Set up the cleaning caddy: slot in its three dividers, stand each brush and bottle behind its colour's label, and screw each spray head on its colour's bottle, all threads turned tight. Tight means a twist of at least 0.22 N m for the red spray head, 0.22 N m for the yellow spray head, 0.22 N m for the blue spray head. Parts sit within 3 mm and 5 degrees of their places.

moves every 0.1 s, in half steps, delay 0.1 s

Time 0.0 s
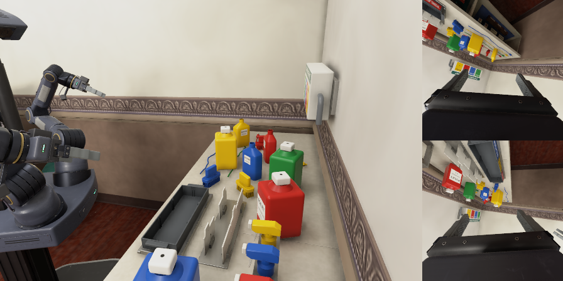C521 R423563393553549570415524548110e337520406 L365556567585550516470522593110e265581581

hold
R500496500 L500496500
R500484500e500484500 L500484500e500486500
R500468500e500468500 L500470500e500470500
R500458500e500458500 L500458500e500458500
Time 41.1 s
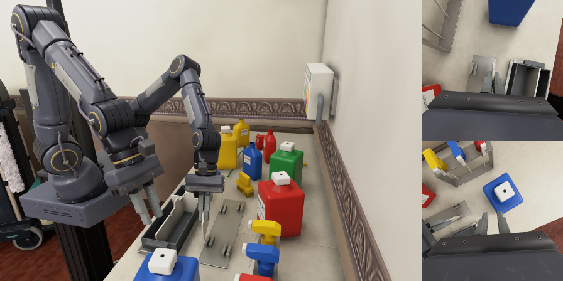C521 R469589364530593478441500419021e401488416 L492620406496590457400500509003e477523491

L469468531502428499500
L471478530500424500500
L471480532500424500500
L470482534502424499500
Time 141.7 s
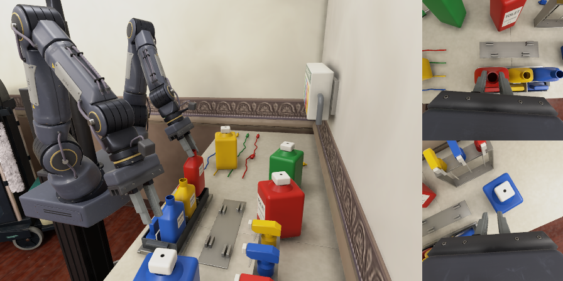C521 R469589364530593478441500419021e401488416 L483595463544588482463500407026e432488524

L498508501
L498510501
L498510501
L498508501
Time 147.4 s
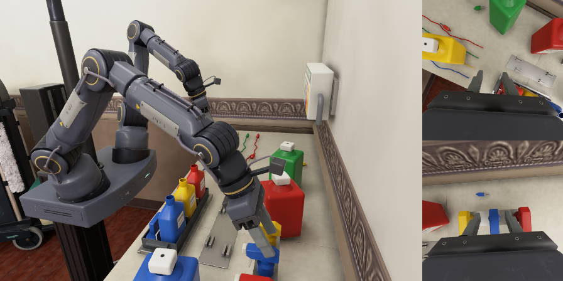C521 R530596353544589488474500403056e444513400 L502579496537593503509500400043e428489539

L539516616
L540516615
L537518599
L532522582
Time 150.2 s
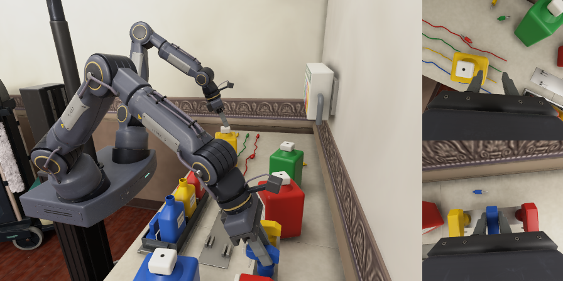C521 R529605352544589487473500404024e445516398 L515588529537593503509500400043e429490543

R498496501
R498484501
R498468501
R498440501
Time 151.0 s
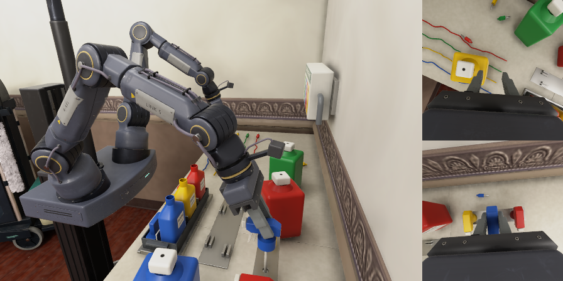C521 R529585352544589488473500404023e441510400 L515588529537593503509500400043e429490543

R493410505500496500500
R480428520499490498500e473474512
R463446537499484498500
R443462559500474500500
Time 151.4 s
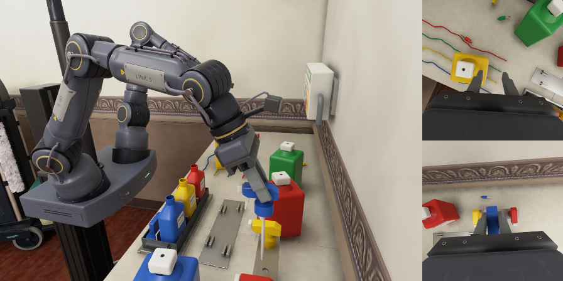C521 R526568355545589489478500403023e435505402 L515588529537593503509500400043e429490543

R428472576501464502500
R425482579501454502500 L497500499
R427486578502444499500
R430488575502438499500
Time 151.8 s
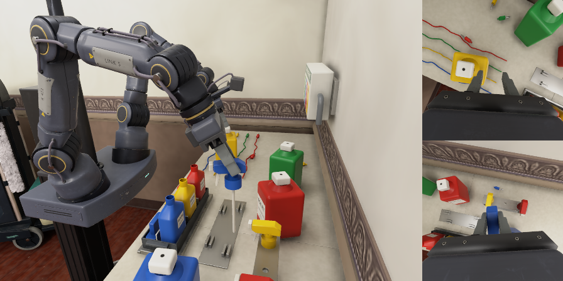C521 R512562371546589503507500400023e418495404 L515588529537593503509500400043e430490543

R432488570501436502500
R434488569501434502500
R432488570500434500500
R430488571500434500500 L498498501
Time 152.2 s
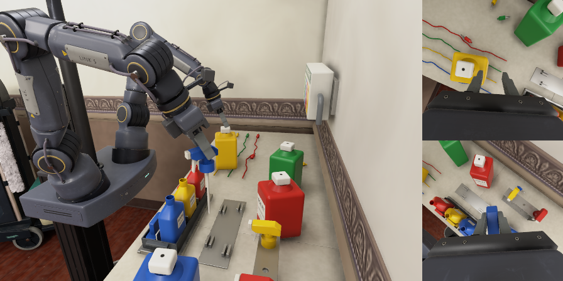C521 R498560386539589524552500415023e404491399 L515588529537593503509500400043e430490543

R426486572501438502500
R423486573501442502500
R420488577500450500500
R423496573500462500500
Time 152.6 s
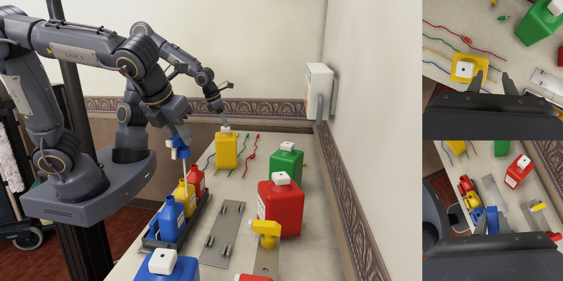C521 R484557400527589537581500442023e394490398 L515588529537593503509500400043e430490543

R431504566501470502500
R451520546501480502500
R473532525500490500500
R489528510500496500500
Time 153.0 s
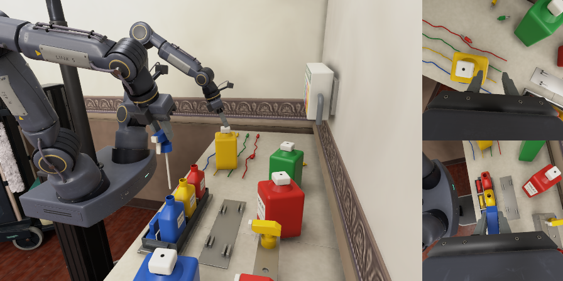C521 R469560414517589543593500463023e384490397 L515588529537593503509500400043e430490543

R494516502
R497508499
hold
hold
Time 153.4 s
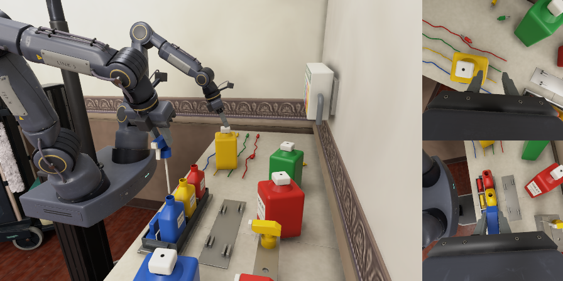C521 R469564414516589543593500464023e384490397 L515588529537593503509500400043e430490543

hold
R497512499502500499500
R497530497502502499500
R497558499
R499580503496502500500
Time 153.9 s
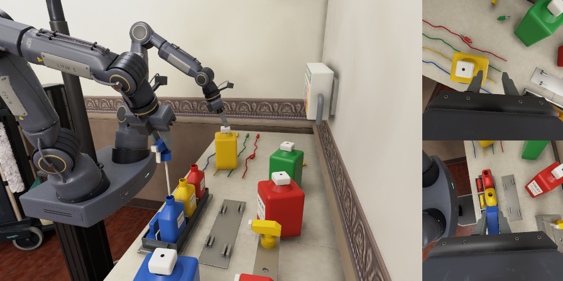C521 R468566414516589543593500464023e385490397 L515588529537593503509500400043e430490543

R500594513482500504500
R503592520471500509500e558496523
R502580516470500507500e557496528
R498562507478500504500
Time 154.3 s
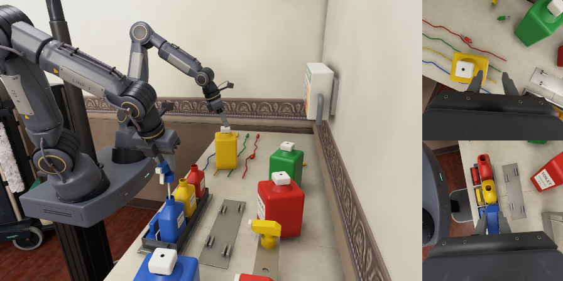C521 R469586416514593533593500463023e394490399 L515588529537593504509500400043e430490543

R497538499488500502500
R497520497
R497508497
R497502499
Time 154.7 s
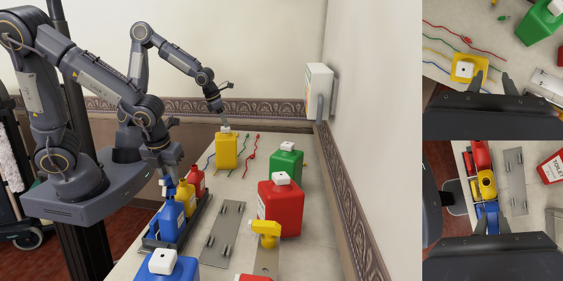C521 R469595417511597523593498464023e401490402 L515588529537593503509500400043e430490543

hold
hold
R497500499
R497504499498502501500
R497506499
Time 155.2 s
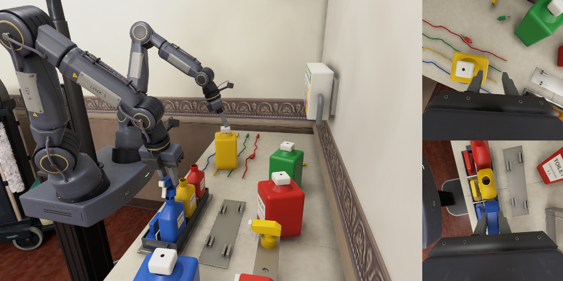C521 R469596417511597523593498464023e402490402 L515588529537593503509500400043e430490543

R497504499
R497504497
R496502495
R496500495
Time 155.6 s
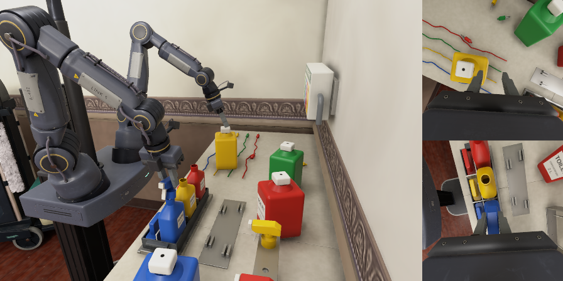C521 R469597416511597522593498463023e403490402 L515588529537593503509500400043e430490543

R495498493
R495498493502500499500
R495500493506500498500
R496502495509500497500
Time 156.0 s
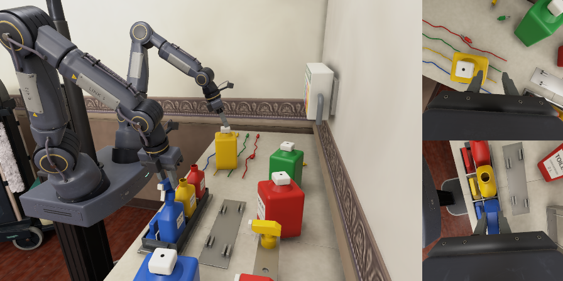C521 R469598415512597524593498463023e402490402 L515588529537593503509500400043e430490543

R496502495513500495500
R496502495518500496500
R497502497519500495500
R499502498517500494500
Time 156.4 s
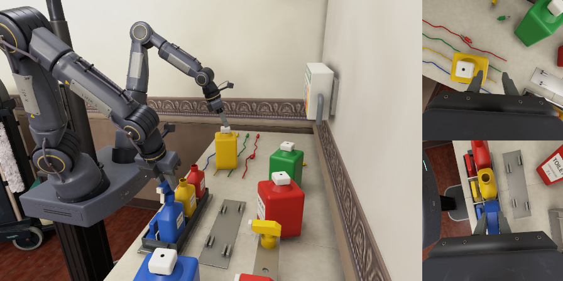C521 R468598414515593534593499462023e402491399 L515588529537593503509500400043e430490543

R497504499513500495500
R498504501509500497500
R498506501506500498500
R498506501
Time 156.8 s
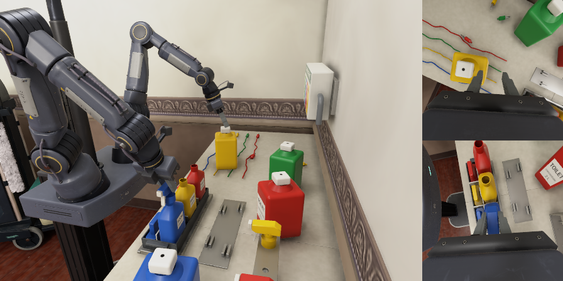C521 R468599414518589542593500462023e403492396 L515588529537593503509500400043e430490543

R498506501
hold
hold
R498500501
hold
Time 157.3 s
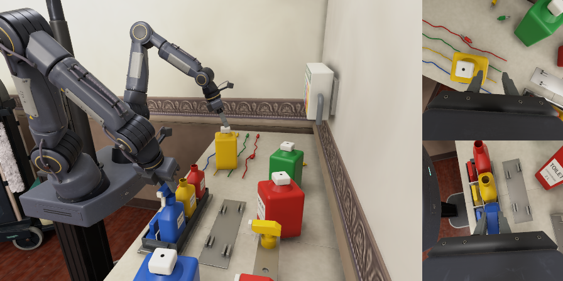C521 R468600413518589543593500462023e403492396 L515588529537593503509500400043e430490543

hold
hold
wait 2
R498500501500518500500
R498500501500538500500
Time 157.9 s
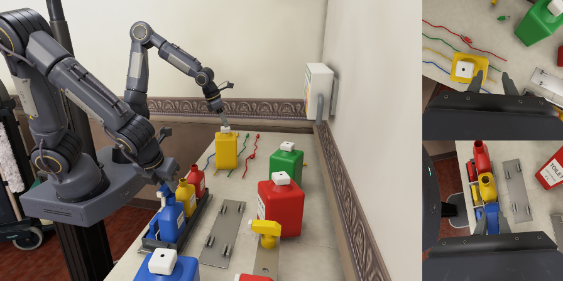C521 R469600413518589542592500461023e403492396 L515588529537593503509500400043e430490543

R498500501500556500500
R501500497500570500500
R501500497500576500500
R500500496500572500500
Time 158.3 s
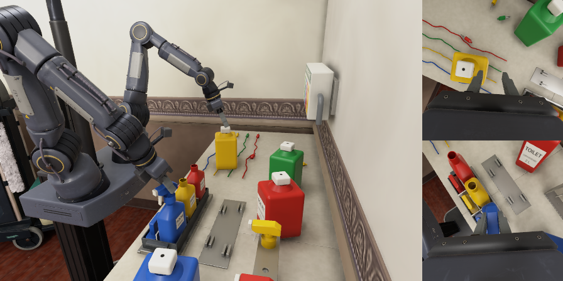C521 R469600413535589530566500425023e396490397 L515588529537593503509500400043e430490543

R500500496500568500500
R500500496501560502500
R499500498500558500500
R497502499500556500500
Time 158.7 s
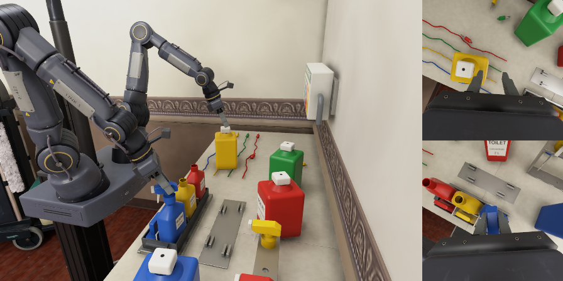C521 R469600412544589511524500403023e392489402 L515588529537593503509500400043e430490543

R497502499500554500500
R499500498500548500500
R499500498500538500500
R499500498502524499523
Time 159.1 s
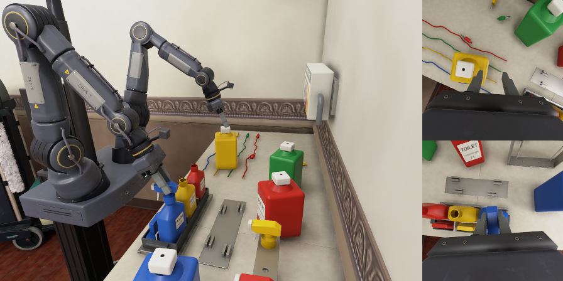C521 R469600412545589493487499401023e394486420 L515588529537593503509500400043e430490543

hold
hold
hold
hold
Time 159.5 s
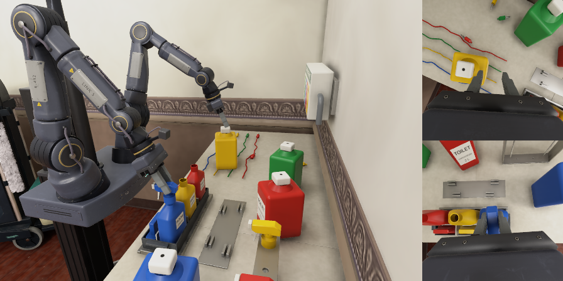C521 R469600412545589491480500402030e395486425 L515588529537593503509500400043e430490543

hold
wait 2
R497494499
R497482499
R498468501498500501500
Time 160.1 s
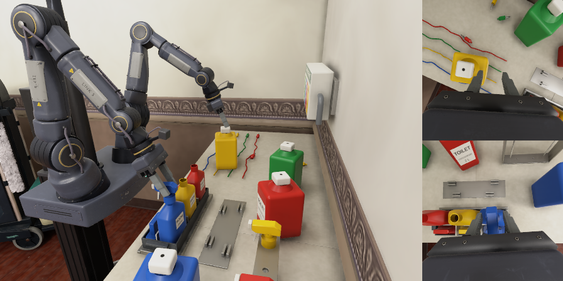C521 R469600412545589491479500402046e395486425 L515588529537593503509500400043e430490543

R498454501496498501500
R496456501493486505500
R496472500485462510500
R497490499474438516500
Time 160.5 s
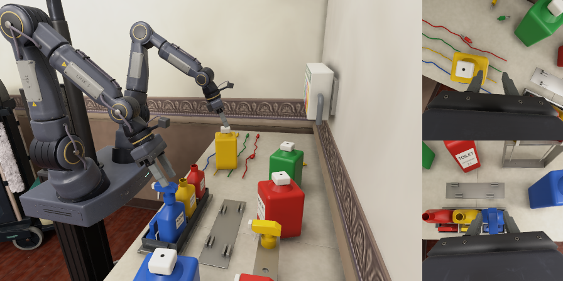C521 R469591412544589490484497401046e386486424 L515588530537593503509500400043e430490543

R497498499467418521500
R496498500464404524500
R496496500466400523500e516504468
R496498501468396523500
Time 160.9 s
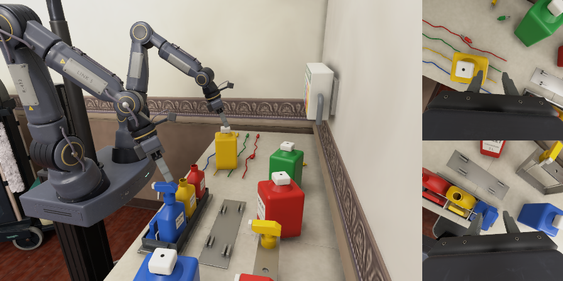C521 R469590412535593493542477412046e387486413 L515588529537593503509500400043e430490543

R496500501470392522500
R496500500474392522500
R496500500478392521500
R496500501482392520500
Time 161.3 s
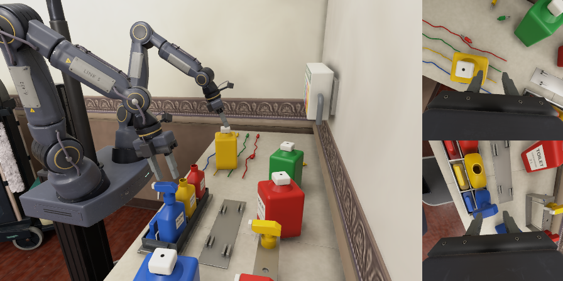C521 R468590412524597495594476475046e391487410 L515588529537593503509500400043e430490543

R496502501484392519500e526502501
R496502501488388519500
R496502501492390518500
R496504500494392517500
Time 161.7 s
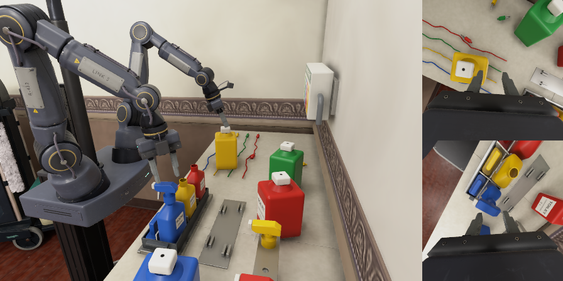C521 R468590412512599498584491554046e397488409 L515588529537593503509500400043e430490543

R496506500497404516500
R496510500500428511500
R497522499500456506500e526504507
R497532499501478502500
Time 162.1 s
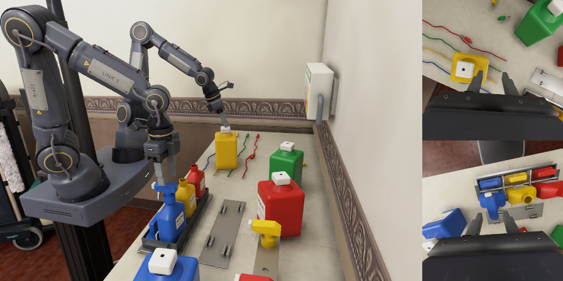C521 R468592412501600499530500595046e403489407 L515588529537593503509500400043e430490543

R498534501
R498526501500500500460
R498514501500502500460
R497502499500500500460
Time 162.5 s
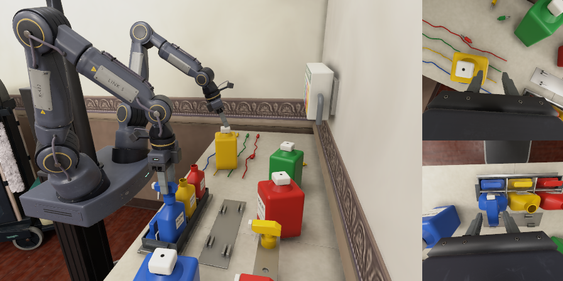C521 R468599412500600500521500598046e408490409 L515588529537593503509500400043e430490543

R497498499500500500462
hold
hold
R498498501500506500500
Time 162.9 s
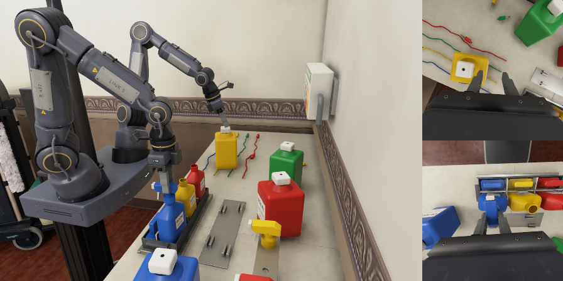C521 R468599412500600500521500598023e408490409 L515588529537593503509500400043e430490543

R498498501500522500500
R498498501500542500500
R497498499499562498500
R497500499499580498500e502496523
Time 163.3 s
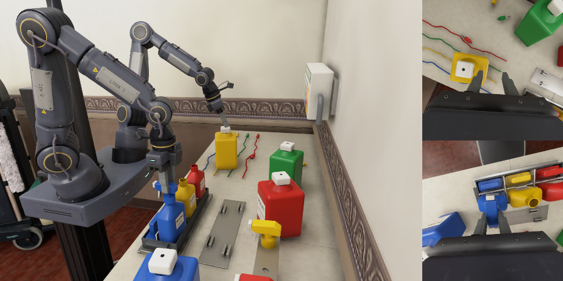C521 R468599412499600500543501590023e408490410 L515588529537593503509500400043e430490543

R498500501500598500500
R498498501500610500500
R498498501499614498500e503498537
R497500499499618498500
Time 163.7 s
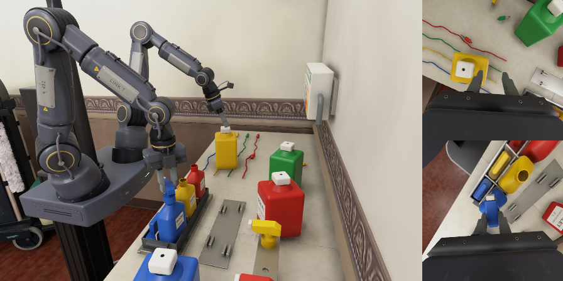C521 R468599412499600500593501537023e409489415 L515588529537593503509500400043e430490543

R498500501499618498500e507500547
R499500498500614500500
R499498498500614500500
R497498499500616500500e508506557
